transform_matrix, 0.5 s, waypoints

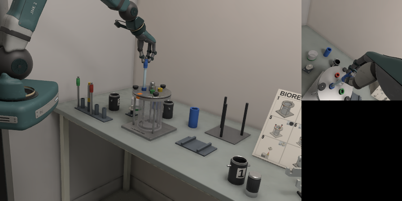R 447 408 329, 0 4 -100, 73 68 3, 8, tips 15 35 124, 24 58 126, 6 59 125. Base. Camera 533 -933 596, -4 95 -32, 100 6 7
matrix: -0.683 0.731 0.003 0.447 0.730 0.682 0.036 0.408 0.024 0.027 -0.999 0.329; gripper: 0.008; thumb: 0.015 0.035 0.124; index: 0.024 0.058 0.126; middle: 0.006 0.059 0.125
base: 0.000 0.000 0.000

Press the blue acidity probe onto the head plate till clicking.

matrix: -0.690 0.724 0.005 0.446 0.724 0.689 0.029 0.407 0.018 0.024 -1.000 0.269; gripper: 0.000; thumb: 0.018 0.060 0.114; index: 0.021 0.043 0.121; middle: 0.006 0.048 0.120
